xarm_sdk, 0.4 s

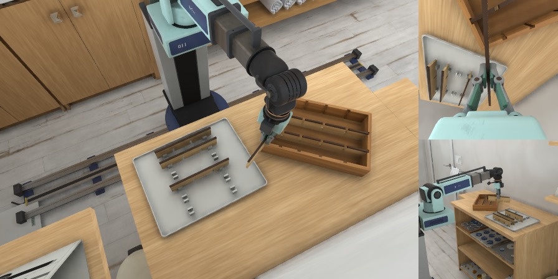R 651 11 132, 1 -4 -100, 88 47 -1, 5. Base. Camera 932 -279 831, -44 16 -88, 41 91 -4
arm.set_servo_cartesian([651.2, 10.9, 131.6, -179.6, 2.5, 118.0])
arm.set_gripper_position(43)
base.move(0.0, 0.0, 0.0)

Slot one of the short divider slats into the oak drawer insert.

arm.set_servo_cartesian([638.8, 119.9, 130.7, -179.9, 3.4, 132.0])
arm.set_gripper_position(0)
base.move(0.0, -0.1, 0.0)
